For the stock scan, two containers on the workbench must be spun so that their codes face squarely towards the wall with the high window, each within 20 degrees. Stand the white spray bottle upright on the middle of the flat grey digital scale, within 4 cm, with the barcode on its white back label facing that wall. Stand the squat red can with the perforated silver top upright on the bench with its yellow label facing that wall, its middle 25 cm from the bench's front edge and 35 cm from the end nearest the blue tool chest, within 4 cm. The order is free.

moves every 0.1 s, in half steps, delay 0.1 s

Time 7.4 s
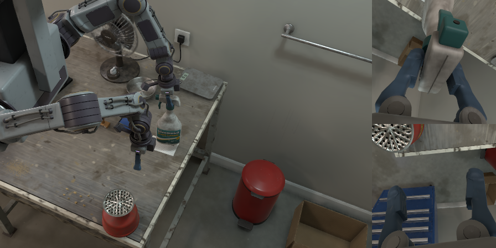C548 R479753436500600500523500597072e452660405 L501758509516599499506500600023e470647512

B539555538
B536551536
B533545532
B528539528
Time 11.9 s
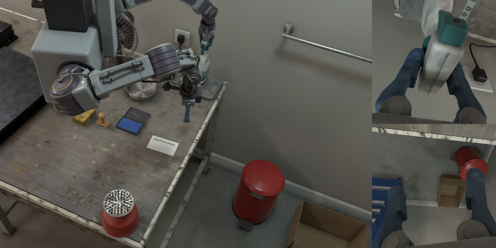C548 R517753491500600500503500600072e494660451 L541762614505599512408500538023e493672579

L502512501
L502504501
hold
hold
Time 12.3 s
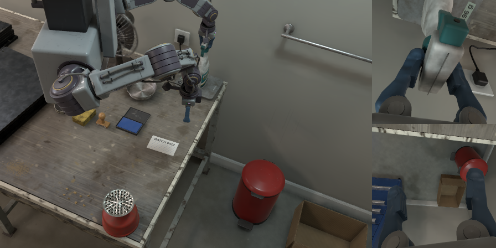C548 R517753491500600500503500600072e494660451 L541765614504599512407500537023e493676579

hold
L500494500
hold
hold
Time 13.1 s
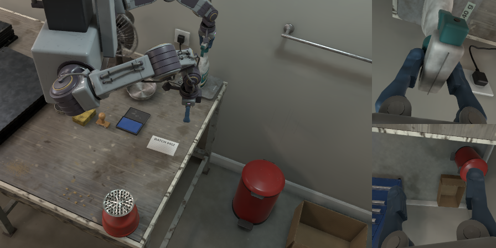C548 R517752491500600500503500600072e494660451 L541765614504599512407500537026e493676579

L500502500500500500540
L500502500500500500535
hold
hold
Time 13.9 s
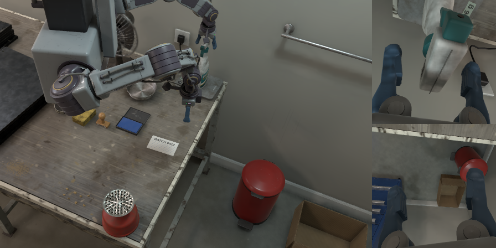C548 R517753491500600500503500600072e494660451 L541765614504599512407500537072e493676579

L498440496
L497410495
L489392480
L478388462
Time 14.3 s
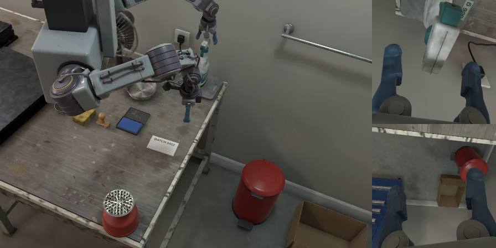C548 R517753491500600500503500600072e494660451 L541756613505599512407500537072e492669579

L468408451499500502500
L468434448
L475464462
L484482476
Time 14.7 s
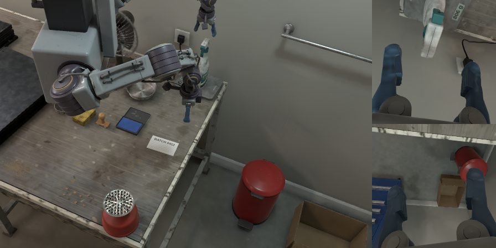C548 R517753491500600500503500600072e494660451 L536742606505599511407500538072e488653577

hold
hold
hold
hold
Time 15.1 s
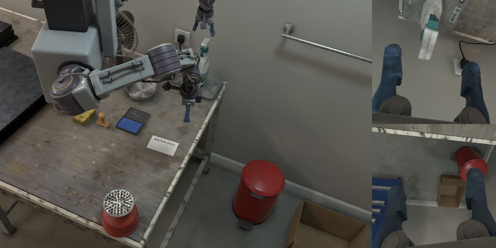C548 R517753491500600500503500600072e494660451 L535741604504599511407500537072e486649575

hold
B495499499
B484495497
B469491494
B456487491
B446485489
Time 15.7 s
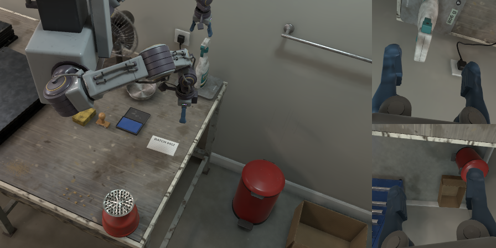C548 R511752489500600500504500600072e487660449 L530740602504599511408500538072e481649573

B442483489
B442483489
B446484489
B455487491
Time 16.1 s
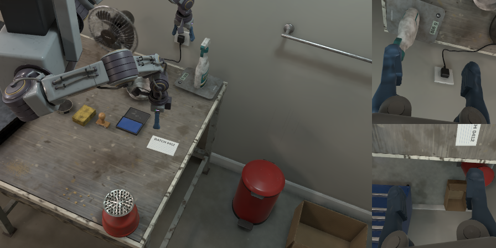C548 R487753480500600500507500600072e463660441 L510741592505599511409500541072e460649566

B467491493
B482495496
hold
hold
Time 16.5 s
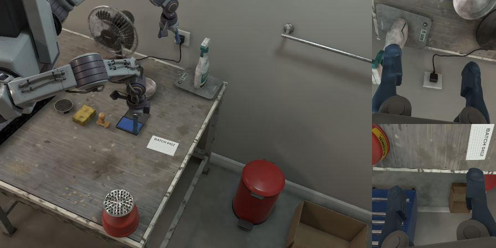C548 R472753475500600500509500600072e446660436 L497741587505599511410500543072e447649561

hold
hold
hold
hold
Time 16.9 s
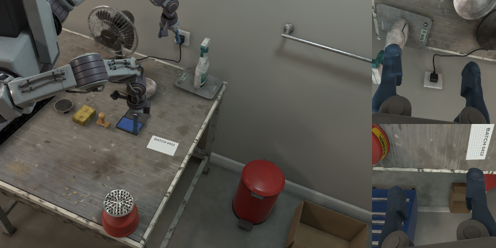C548 R473753475500600500509500600072e447660436 L497741587505599511410500543072e447649561

R492506493506506500500
R483512486514514499500
R470522474527528500500
R459530465538538499500
R452534458547546498500
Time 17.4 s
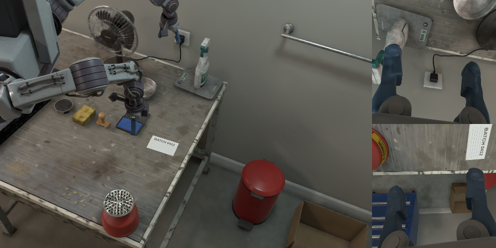C548 R471754473501600506515494599072e448661431 L497741587505599511410500543072e447649561

R447536457552550498500
R447534457555554498500
R450534457555556498500
R452532455555556498500
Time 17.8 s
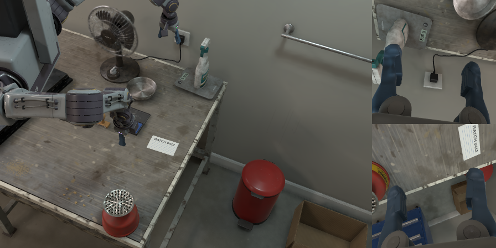C548 R463760467506595531539469587072e448667408 L497741587505599511410500543072e447649561

R453532456557554499500
R456532456557554499500
R456532456555554498500
R460532455555556498500
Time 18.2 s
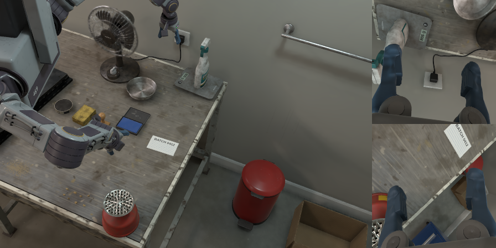C548 R457764461517584551558449563072e438679385 L497741587505599511410500543072e447649561

R461532453554556496500
R464534450554556496500
R462534449554556496500
R464534447555556495500
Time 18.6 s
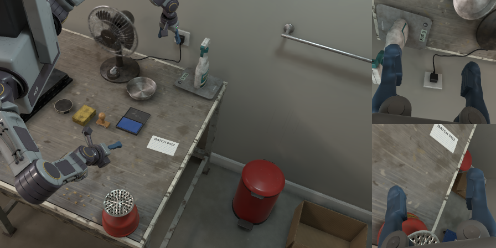C548 R450769454538564567573435521072e423694372 L497741587505599511410500543072e447649561

R462534446555556495500
R462534446553556493500
R462534446552556495500
R461534447553556493500
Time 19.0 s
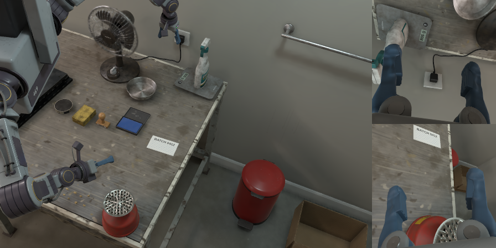C548 R445774447556546569573434484072e410706369 L497741587505599511410500543072e447649561

R461534447555554495500e422596541
R460534449555554495500e407594549
R461536447555554495500e395588557
R462540446554556496500e390584569
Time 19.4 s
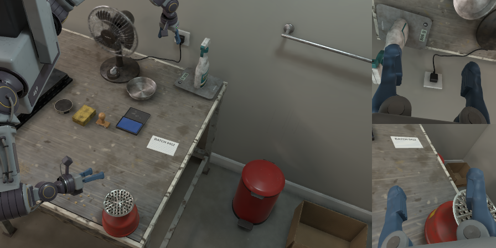C548 R439780437578524558560445442072e399720374 L497741587505599511410500543072e447649561

R462542446554556496500e381576582
R462546443554556496500e373568597
R463550439554556496500e376560615
R467556437551556496500e396556638
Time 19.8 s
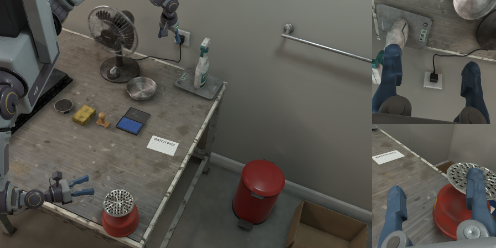C548 R434786429592508538538466414072e382733385 L497741587505599511410500543072e447649561

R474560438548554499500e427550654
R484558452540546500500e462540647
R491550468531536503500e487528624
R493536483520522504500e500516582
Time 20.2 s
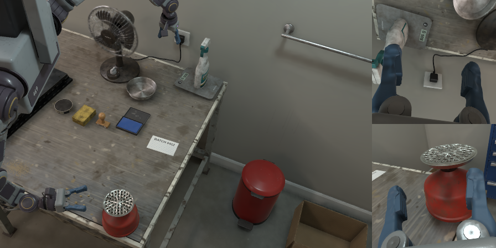C548 R431794419599499512512491401072e369741406 L497741587505599511410500543072e447649561

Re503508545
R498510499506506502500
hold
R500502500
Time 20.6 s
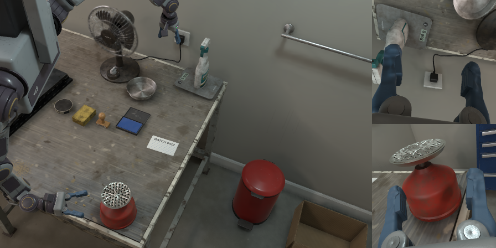C548 R431798417600500503503500400072e369743416 L497741587505599511410500543072e447649561

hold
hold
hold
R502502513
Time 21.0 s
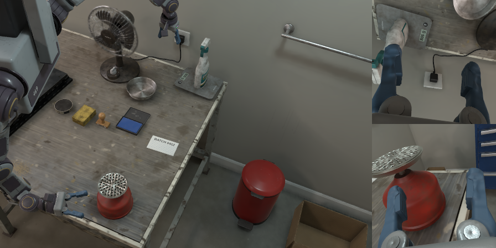C548 R431798417600500502502500400072e369743416 L497741587505599511410500543072e447649561

R503504527e498502511
R509506550e497502524
R516508567e498502533
R534508577e513504540
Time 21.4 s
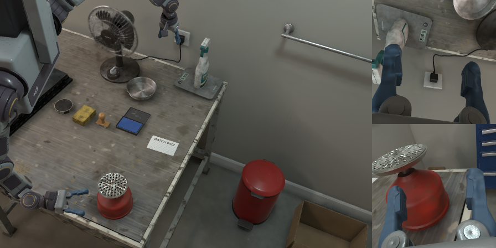C548 R431799419600500502502501400072e369743418 L497741587505599511410500543072e447649561

R552508577e529508543
R572506563
R584506544
R584504525
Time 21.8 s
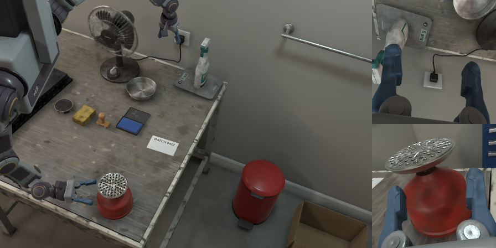C548 R438800432600500502502500400072e372744425 L497741587505599511410500543072e447649561

R575502512
R560502504
R544500501
R527502500
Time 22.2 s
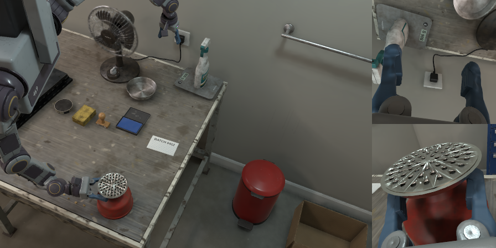C548 R450800435600500502502500400072e379745427 L497741587505599511410500543072e447649561

hold
hold
hold
hold
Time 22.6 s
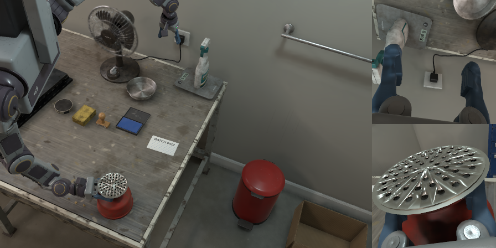C548 R453800435600500502502500400072e381745427 L497741587505599511410500543072e447649561

R500498500500500500460
R500498500500500500460
R500500500500500500460
R500500500500500500460
R500500500500500500464
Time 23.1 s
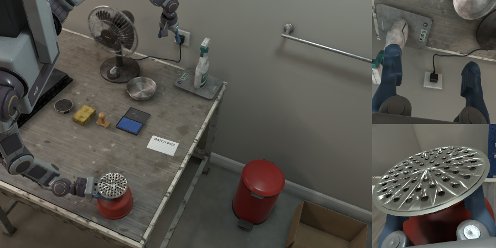C548 R453800435600500502502501400066e381745426 L497741587505599511410500543072e447649561

hold
hold
hold
hold
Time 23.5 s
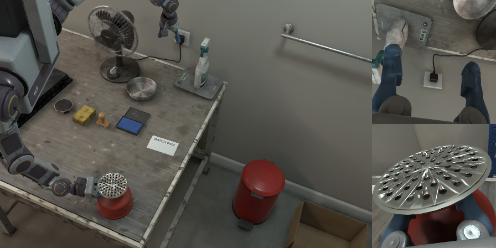C548 R453801435600500502502500400033e381745426 L497741587505599511410500543072e447649561

hold
hold
R501498498500500500490
hold
hold
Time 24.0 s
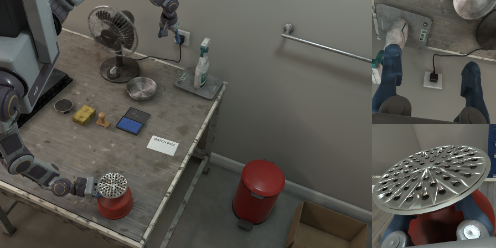C548 R453801435600501502502500400032e381745426 L497741587505599511410500543072e447649561

hold
hold
R504492498500498497500
R504482501500496497500
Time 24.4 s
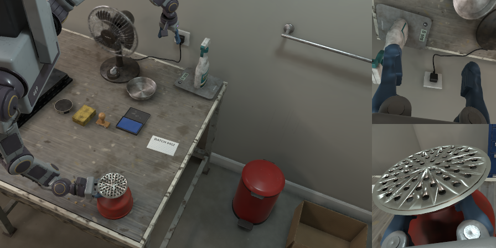C548 R453801435600501502502500400031e381745426 L497741587505599511410500543072e447649561

R505470510500490497500
R506460521500480497500
R505460534501470498500e501490408
R506462548501460498500e512486410
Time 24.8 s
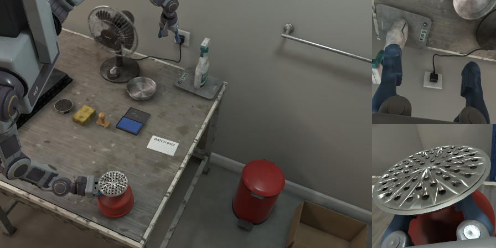C548 R454798437600500506506500400031e380745420 L497741587505599511410500543072e447649561

R505462558500452500500
R503468566498448499500
R502476568500448497500
R501482569500446497500
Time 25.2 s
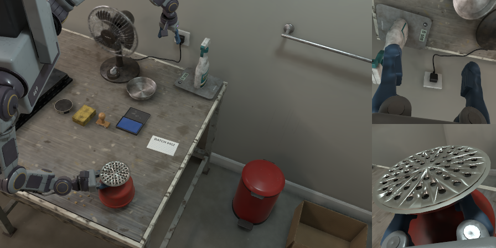C548 R455792445596501529529501404031e382743406 L497741587505599511410500543072e447649561

R498488570500446497500
R495490567500446497500
R489494565500448497500
R485494563501448498500
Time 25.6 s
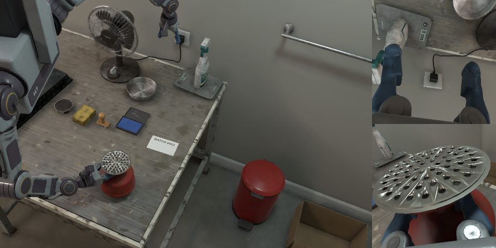C548 R454791456583501555555500417031e389741400 L497741587505599511410500543072e447649561

R479494561501448498500
R473494559501446498500
R467496556501446498500
R464496554501446498500
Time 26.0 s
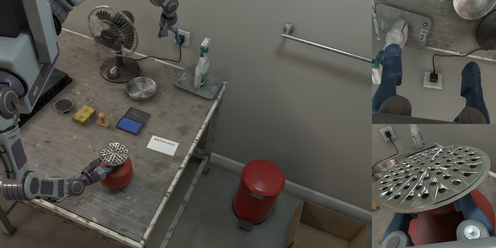C548 R451790465565500576576501435031e396739398 L497741587505599511410500543072e447649561

R458498551500448497500
R455498548500448497500
R451500545501448498500
R448502542501446498500
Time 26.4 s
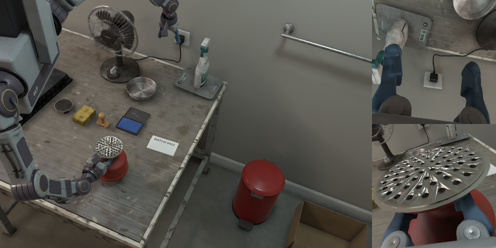C548 R444791473541501591591500459031e402738398 L497741587505599511410500543072e447649561

R446508541501446498500
R445514539501448498500
R447520533501452498500
R454526526501456498500
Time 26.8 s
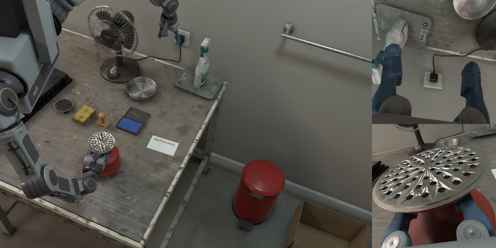C548 R435793480513500599599500487031e409737401 L497741587505599511410500543072e447649561

R466526518501464498500
R478526513501476498500
R486524509500486500500
R493524508
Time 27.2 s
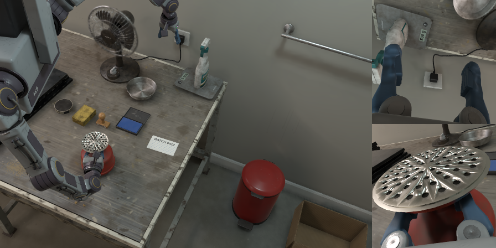C548 R429797483492500600600500508031e411739409 L497741587505599511410500543072e447649561

R496518505
hold
hold
hold
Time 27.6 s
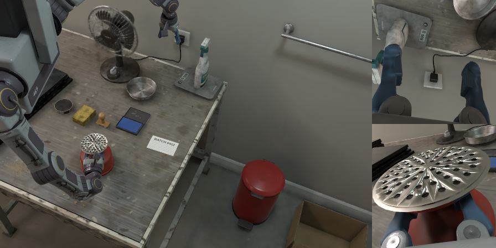C548 R428800483489499599599500511031e409740415 L497741587505599511410500543072e447649561

hold
hold
R499496502500500500500
hold
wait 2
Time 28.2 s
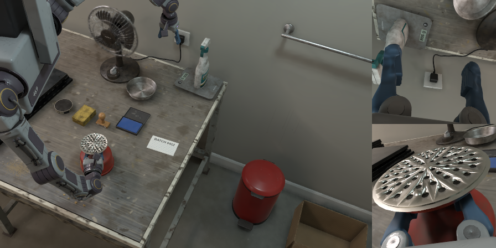C548 R427800483490499599599500510031e409741415 L497741587505599511410500543072e447649561

hold
R503500500500500500540
R503500500500500500540
R503500500500500500540
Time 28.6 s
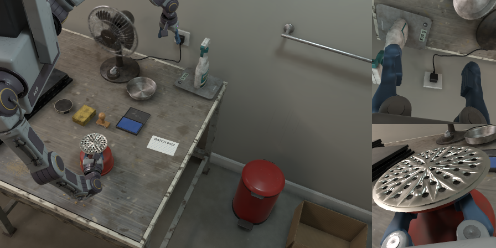C548 R427800483490500599599500510032e409740415 L497741587505599511410500543072e447649561

R502498501503500500536
hold
R502498501501500498500
hold
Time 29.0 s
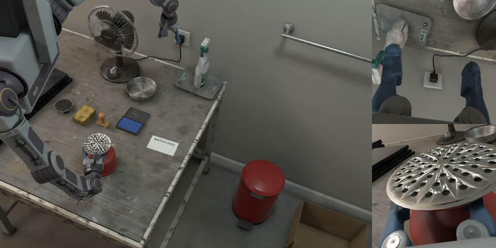C548 R427800483489499599599501511066e409741416 L497741587505599511410500543072e447649561

hold
R501500496
R503502484498500499500
R506504466
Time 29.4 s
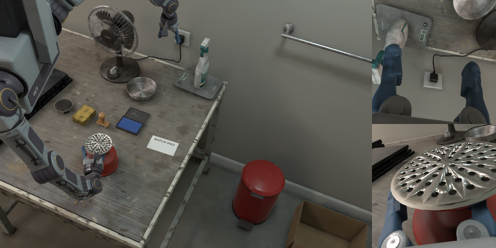C548 R427800483489499599599501511071e409741416 L497741587505599511410500543072e447649561

R509504431
R510502403
R510494382
R512484373
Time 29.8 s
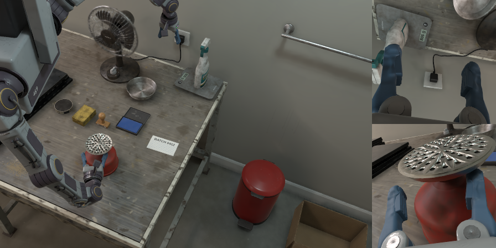C548 R429801475489500599599500511072e409740412 L497741587505599511410500543072e447649561

R513462379
R511444393
R507440419
R503448442
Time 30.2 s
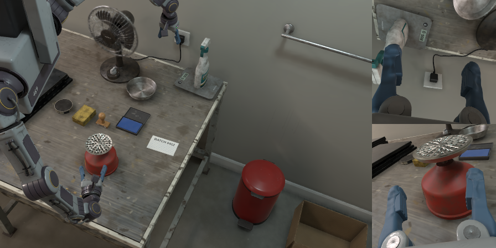C548 R431795454490501599599500510072e410735398 L497741587505599511410500543072e447649561

R501466469
R500482484
hold
hold
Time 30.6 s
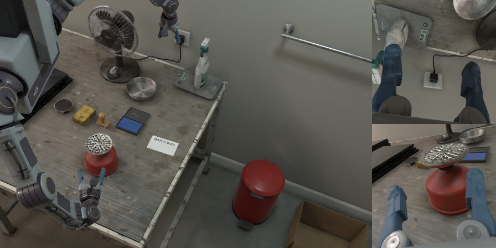C548 R432790449490500599599500510072e411729389 L497741587505599511410500543072e447649561

hold
hold
hold
hold
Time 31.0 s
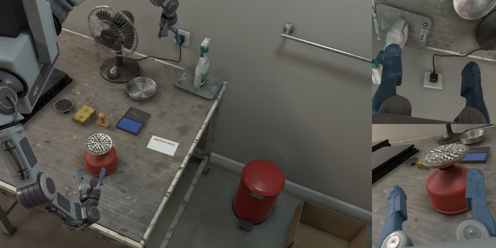C548 R432790449489500599599500511072e411729388 L497741587505599511410500543072e447649561

hold
hold
hold
hold
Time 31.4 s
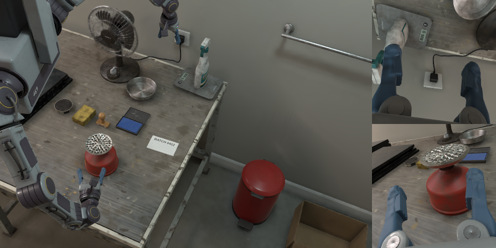C548 R432790449489500599599500511072e411729389 L497741587505599511410500543072e447649561

done
